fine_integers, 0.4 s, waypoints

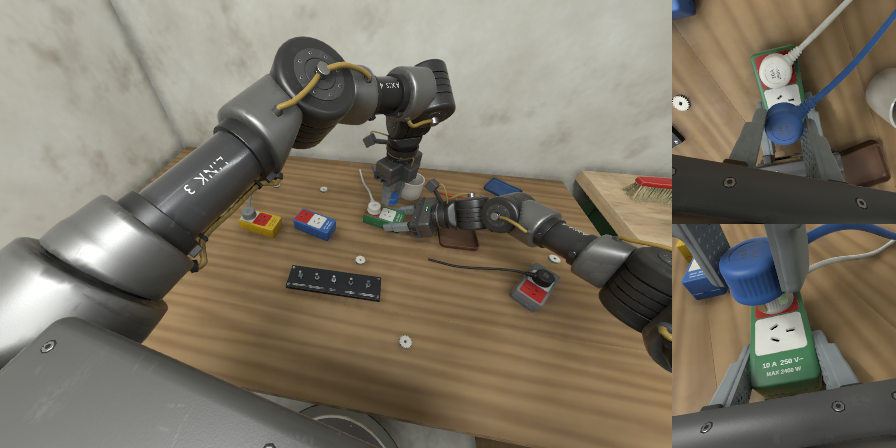R 647 36 20, 9 86 -49, 99 -11 0, 55. L 648 48 102, 0 0 -100, 85 -53 0, 35. Base. Head 19 47. Camera 125 25 544, 64 22 -74, 32 -95 0
64656,3586,2007,-16748,-15078,-9782,5450,64802,4829,10227,-27462,-15249,-37,3543,0,0,0,3269,8289

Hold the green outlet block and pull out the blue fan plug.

64637,3580,1982,-16788,-14945,-9840,7750,64784,4799,10192,-27441,-15356,17,2551,44,-3,0,3261,8286
